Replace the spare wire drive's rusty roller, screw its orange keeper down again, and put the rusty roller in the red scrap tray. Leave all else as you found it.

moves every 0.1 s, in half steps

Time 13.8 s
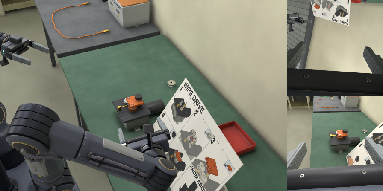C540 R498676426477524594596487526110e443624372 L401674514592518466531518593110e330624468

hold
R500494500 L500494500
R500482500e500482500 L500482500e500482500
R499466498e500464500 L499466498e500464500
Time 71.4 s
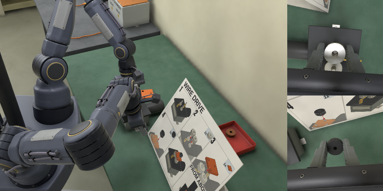C540 R501714456528595515514511402028e471637373 L489725502512596473409500459039e436614551

L497508500
L499510498
L499510498
L499508498
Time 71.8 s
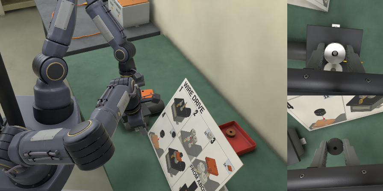C540 R501714456528595515514511402028e471637373 L489727502512596473409500459039e438616551

L499508498e508510507
L499508498
L499508498
L499508498
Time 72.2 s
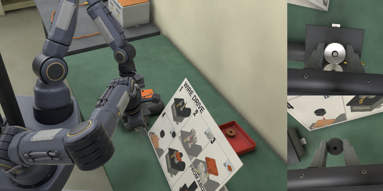C540 R501714456528595515514511402028e471638373 L489729502512596473409500459039e439617552

L499510498
L500510500
L500508500
L499506498
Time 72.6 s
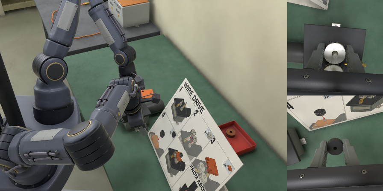C540 R501714456528595515514511402028e471638373 L489732502512596473409500459039e441618552

hold
hold
L499498498
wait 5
L499498498502500499510
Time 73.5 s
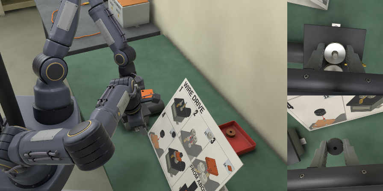C540 R501714456528595515514511402028e471638373 L489732502512596473409500459039e441618552

L499498498502500499509
hold
hold
L497492500
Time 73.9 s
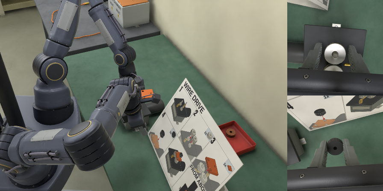C540 R501714456528595515514511402028e471638373 L489732502513596474409501459048e441618552

L497474500
L497458500
L497452500
L501452504500498500500
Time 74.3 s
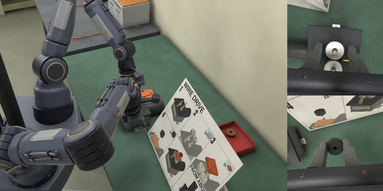C540 R501714456528595515514511402028e471638373 L489725502513596474409501459048e435614551

L508448514502490499500
L518452527505480496526
L525466541511470494500
L533478555512460493500
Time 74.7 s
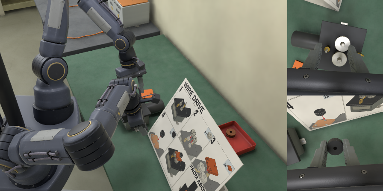C540 R501714456528595515514511402028e471638373 L492715506517596478414504450048e427610547

L539482569511450492500
L540490580508440491500
L541502589504432489500
L535522591500430493500
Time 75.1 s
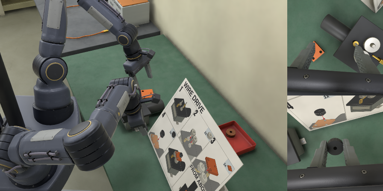C540 R501714456528595515514511402028e471638373 L501713522528596494440513421074e426608544

L528542588494430495500
L517558580490434497500
L506566568489442498500
L497564552489452498500
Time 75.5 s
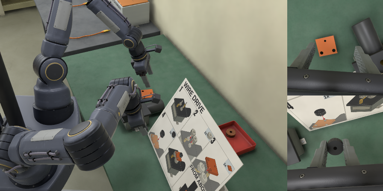C540 R501714456528595515514511402028e471638373 L506725542530595505491508401074e434612548

L492560543489460498500
L492550529490470500500e530526520
L493544518494482499500
L494538509497490500500
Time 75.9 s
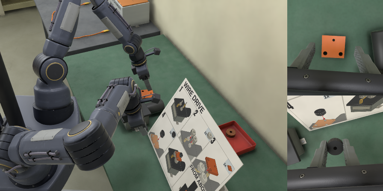C540 R501714456528595515514511402028e471638373 L505737549530595505515501401074e441618551

L496528501
L497516500
hold
L499500498
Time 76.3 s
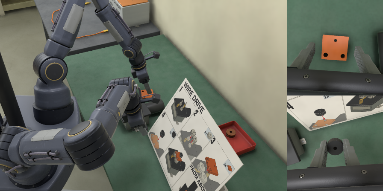C540 R501714456528595515514511402028e471638373 L505741549529595505516500401074e445619552

hold
hold
L496514498500500500496
L496530498
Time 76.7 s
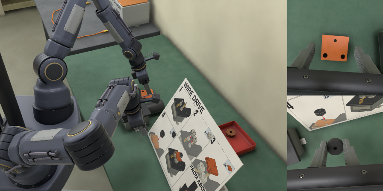C540 R501714456528595515514511402028e471638373 L505743549529595505516500401074e446620551

L498536497
L499534498
L499526498
L499516498
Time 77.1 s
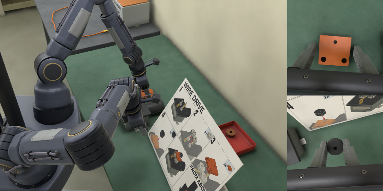C540 R501714456528595515514511402028e471638373 L505750549529595505516500401070e453623549

L497508500
hold
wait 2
L499498498500500500460
L499498498500500500460
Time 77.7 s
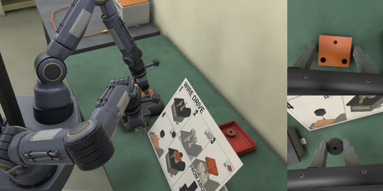C540 R501714456528595515514511402028e471638373 L505751549529595505516500401070e454624549

L497498500500498500460
L497498500500500500460
L499498498500500500490
L499498498500500500490
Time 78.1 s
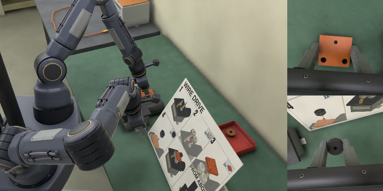C540 R501714456528595515514511402028e471638373 L505751549529596505517500401059e454624549

L499488498499500498490
L499472498
L497456500
L496446498
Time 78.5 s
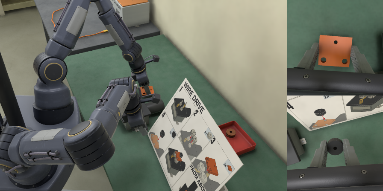C540 R501714456528595515514511402028e471638373 L505744549530595504517499401059e449622551

L498436497
L499426498
L496420488500498500500
L491420467501494502500
